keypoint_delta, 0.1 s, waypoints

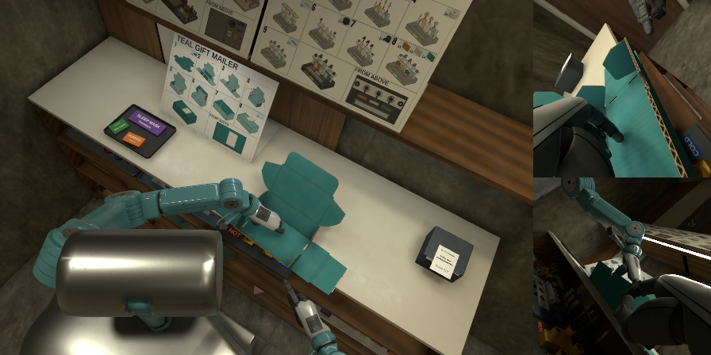R 139 1155 311, -20 72 66, -32 -68 65, 0, tips 33 78 95, 29 110 122, 5 40 64. L 59 1129 525, 10 97 23, -94 1 35, 46, tips 13 -5 124, 14 -87 126, 6 -44 73. Base. Camera 1945, 4 85 53, 100 -5 0

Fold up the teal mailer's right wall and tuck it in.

R530508489501499502500499501t500500501i500500500 L499509503493501498502501496t502500500i501498500m500500500 B500500500
